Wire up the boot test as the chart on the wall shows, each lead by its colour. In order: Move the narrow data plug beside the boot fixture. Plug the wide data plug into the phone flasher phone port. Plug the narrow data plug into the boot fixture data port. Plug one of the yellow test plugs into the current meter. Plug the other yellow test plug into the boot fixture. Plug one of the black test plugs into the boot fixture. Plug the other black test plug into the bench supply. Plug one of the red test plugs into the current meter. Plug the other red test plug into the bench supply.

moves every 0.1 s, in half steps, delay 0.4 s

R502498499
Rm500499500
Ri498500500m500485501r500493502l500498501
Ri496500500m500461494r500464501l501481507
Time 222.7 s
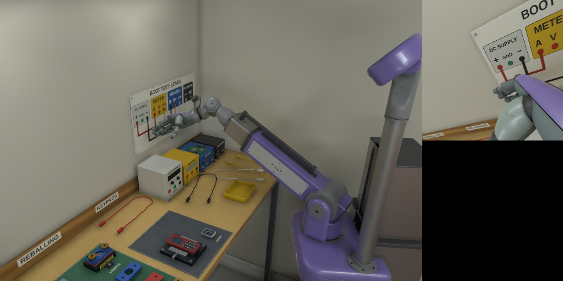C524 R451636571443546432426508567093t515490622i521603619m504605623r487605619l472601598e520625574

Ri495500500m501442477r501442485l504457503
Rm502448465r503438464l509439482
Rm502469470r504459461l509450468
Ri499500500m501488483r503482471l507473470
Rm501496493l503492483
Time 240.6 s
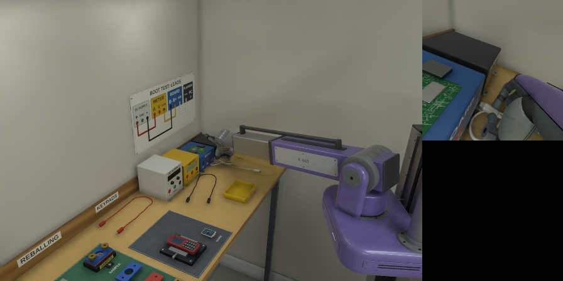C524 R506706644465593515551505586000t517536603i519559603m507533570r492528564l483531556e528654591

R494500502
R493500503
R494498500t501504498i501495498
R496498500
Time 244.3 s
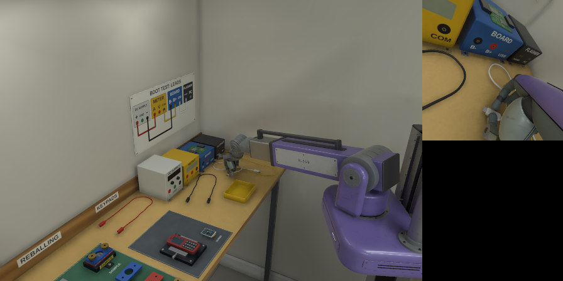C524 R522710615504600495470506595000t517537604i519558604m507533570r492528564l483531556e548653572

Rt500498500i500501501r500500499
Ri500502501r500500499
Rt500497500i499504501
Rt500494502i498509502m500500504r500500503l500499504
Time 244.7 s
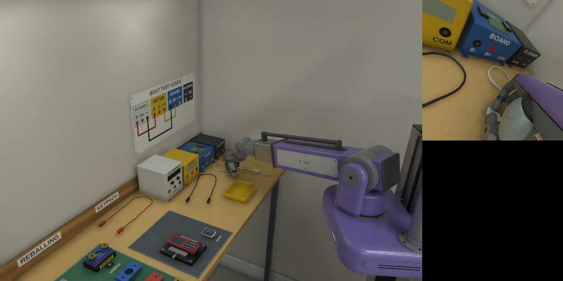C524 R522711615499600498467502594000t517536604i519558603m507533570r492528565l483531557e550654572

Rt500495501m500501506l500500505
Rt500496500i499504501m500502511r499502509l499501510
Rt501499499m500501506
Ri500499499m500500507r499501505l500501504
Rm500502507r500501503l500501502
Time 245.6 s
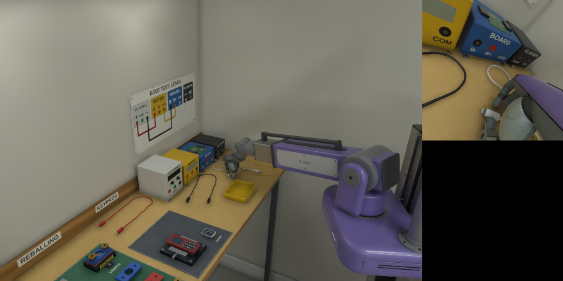C524 R522711615499600497467502594006t518530604i518566605m507534583r491530575l482532566e550654572

R504502500503484501500
R508504503503476501500
R510504503503472501500
R507504502503476501500
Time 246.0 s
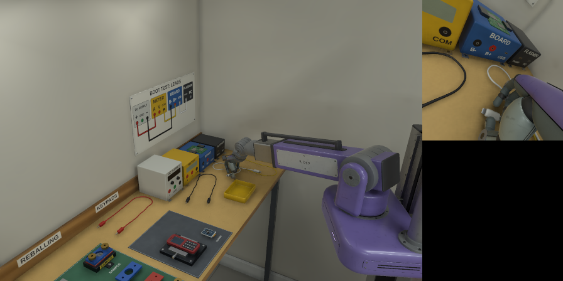C524 R522711615499600498465502594006t518530604i518566605m506536586r491531578l482532569e551654572

R507504502500482500500t500501500i500499500
R503504501500490500500t500505500i501496500
hold
R501504497
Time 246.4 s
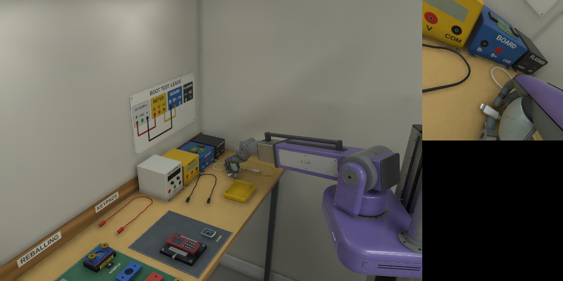C524 R524712615499600500450500586006t518530604i518566604m506536587r492531578l482532570e555655574

R501506497i500496500
Ri500496500
R500506500t500501500
Rt500498500i500500501
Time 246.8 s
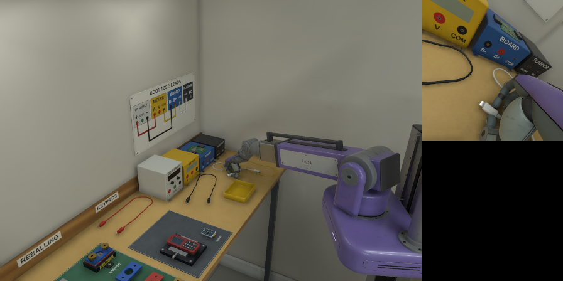C524 R524712616498600500446499584000t518534604i519563604m506536587r492531578l482532570e557656574

Rt500501499i500499500m500500498r500499498l501500499
Rt500503499i500497499m501498496r500499496l502499496
Rm501498496
Rt500504499i500496499m501498496r500499496l502499496
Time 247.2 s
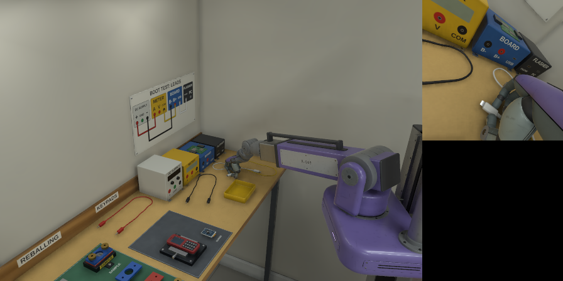C524 R524712616498600500446499584000t518534603i519560603m506536587r492531578l482532570e557656574

Rm500498496r500499496l502499496
Rt500504499m500498496r500499496l501499496
R501494497i501496499m500499496r500499496l501499496
R502484499m500499496r500499496
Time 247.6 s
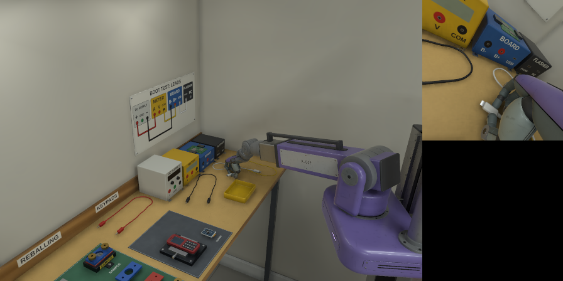C524 R524712616498600500446499584000t518536603i519560603m507534583r492530575l483531566e557656574

R499476503498504501500m500499496r500499496l501500497
R497472508497508503500m500499496r500499496
R492470518494522507500
R488470530490536512500m500500497r500500496l500501499
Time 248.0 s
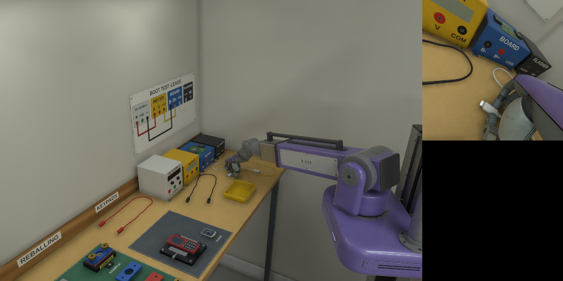C524 R524711616499600500446500584000t518536604i519560604m507533578r492529570l484530561e557655574

R483476539489546515500
R480480544487552518500m500500497l500501499
R481486546488556520500r500500497
R481492546490558519500
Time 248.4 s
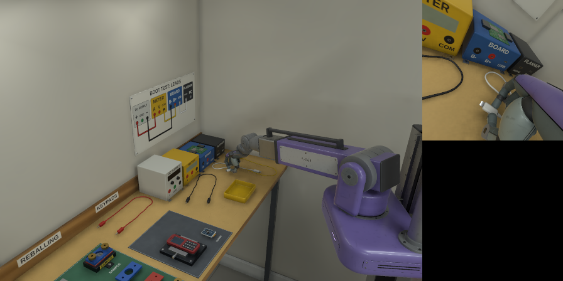C524 R523705619493600495459501591000t517536604i519560604m507532574r492528567l484530558e554650577

R479498547492558518500t501503498m500501498r500500497
R477502545493558520500
R477508545495556519500
R477514541496550517500
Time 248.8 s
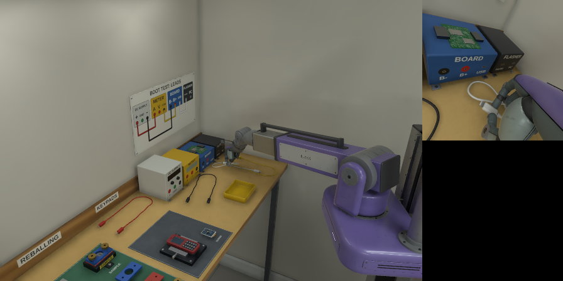C524 R518702629477597493497507600000t517536604i519560604m507532571r492528565l483531557e548648584

R479516534496538512500
R483514522499524509500
R491508510500512504500
hold
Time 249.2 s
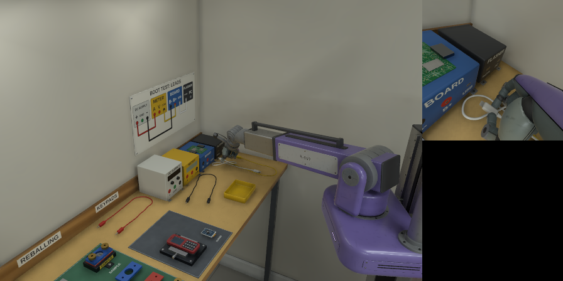C524 R513704639463593500534513593000t518536603i519560604m507532570r492528564l483531557e540650591

hold
hold
R493496503500504500500
R483496506500510500500
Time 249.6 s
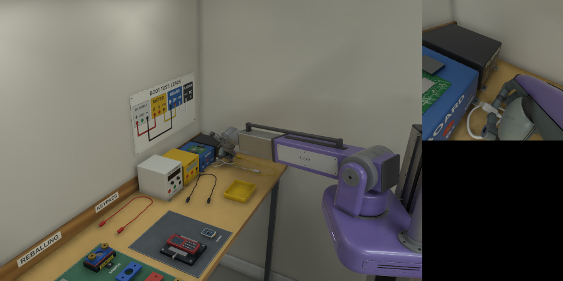C524 R510706642460591504544516588000t518536603i519560604m507532570r492528564l483531557e536652594

R481496507500510500500
R485498506
R491498504
R496496501
R498498501
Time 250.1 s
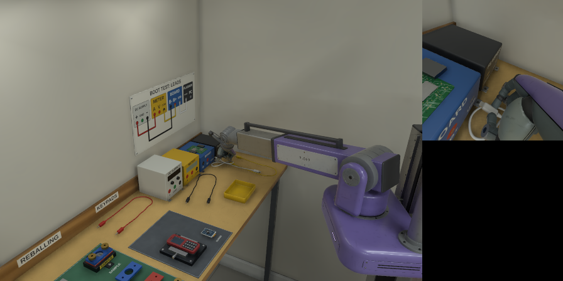C524 R508706643460591505548516586000t518536603i519560604m507532570r492528564l483531557e532652595

R496500501
R496498501
R496496500
hold
